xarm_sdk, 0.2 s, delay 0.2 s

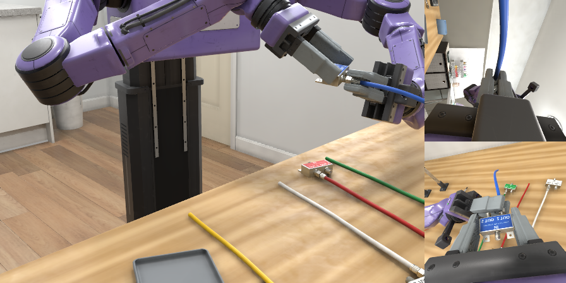R 552 -3 217, 68 44 -58, 46 -88 -12, 54. L 589 6 199, 14 -93 33, -9 32 94, 11. Camera 1106 -570 362, -81 49 -33, 52 85 -1
right.set_servo_cartesian([551.8, -3.1, 216.8, -168.1, -53.6, 18.2])
right.set_gripper_position(489)
left.set_servo_cartesian([588.9, 5.8, 198.6, 70.6, -2.1, 9.1])
left.set_gripper_position(95)

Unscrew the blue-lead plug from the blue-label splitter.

right.set_servo_cartesian([547.8, 3.0, 204.8, -233.1, -38.6, 72.3])
right.set_gripper_position(399)
left.set_servo_cartesian([588.8, 6.2, 198.9, 85.9, 3.7, 7.8])
left.set_gripper_position(0)
